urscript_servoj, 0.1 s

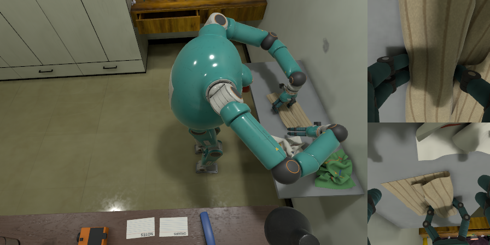R joints 56 73 -53 99 -71 66 29, 447 -234 903, -1 53 -85, -100 0 1, 119, tips 0 -69 145, 12 68 147, -12 67 147. L joints 77 19 -68 89 -111 91 95, 406 -52 849, 2 -2 -100, 97 23 1, 52, tips 0 39 146, 12 -31 147, -12 -31 147. Torso joints 482. Base. Camera -124 -741 1840, -3 53 -85, 100 -2 -5
servoj([0.9694, 1.2737, -0.9189, 1.7277, -1.2309, 1.1516, 0.5141]) # right
rq_move(14) # right
set_thumb([0.000, -0.069, 0.145]) # right
set_index([0.012, 0.068, 0.147]) # right
set_middle([-0.012, 0.067, 0.147]) # right
servoj([1.3404, 0.3397, -1.1915, 1.5595, -1.9368, 1.5934, 1.6637]) # left
rq_move(150) # left
set_thumb([0.000, 0.039, 0.146]) # left
set_index([0.012, -0.031, 0.147]) # left
set_middle([-0.012, -0.031, 0.147]) # left
set_torso([0.482])
set_base([0.000, 0.000, 0.0000])

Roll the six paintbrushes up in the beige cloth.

rq_move(15) # right
set_index([0.012, 0.067, 0.147]) # right
set_middle([-0.012, 0.067, 0.146]) # right
servoj([1.3411, 0.3393, -1.1912, 1.5540, -1.9363, 1.5920, 1.6595]) # left
rq_move(182) # left
set_thumb([0.000, 0.027, 0.146]) # left
set_index([0.012, -0.025, 0.147]) # left
set_middle([-0.012, -0.026, 0.147]) # left
